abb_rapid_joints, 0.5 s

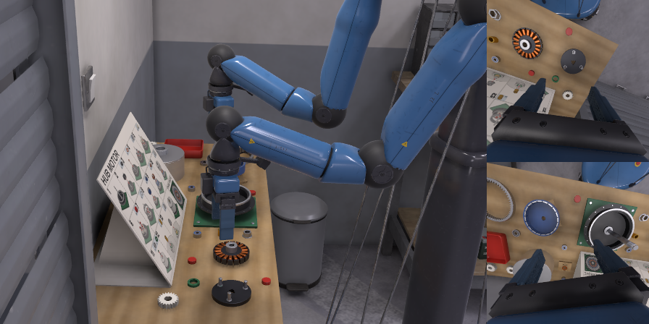R joints 41 3 112 0 -115 -41, 353 -453 180, 0 0 -100, 0 100 0, 94. L joints -25 20 89 -1 -109 16, 506 19 173, 1 2 -100, 15 99 2, 82. Torso joints 797. Base. Camera 897 1121 838, -33 -85 -41, -94 35 3
T_ROB_R: MoveAbsJ [41.0,3.3,112.0,0.0,-115.1,-41.0], vmax, fine, tool0;
T_ROB_R: g_MoveTo 94.0;
T_ROB_L: MoveAbsJ [-25.4,19.5,88.9,-1.3,-108.5,16.5], vmax, fine, tool0;
T_ROB_L: g_MoveTo 82.0;
Set_torso [796.7];
Set_base [0.0,0.0,0.0];

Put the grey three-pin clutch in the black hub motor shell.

T_ROB_R: MoveAbsJ [41.0,3.4,111.9,0.0,-115.1,-41.0], vmax, fine, tool0;
T_ROB_L: MoveAbsJ [-29.6,14.6,87.8,-8.9,-102.7,-29.9], vmax, fine, tool0;
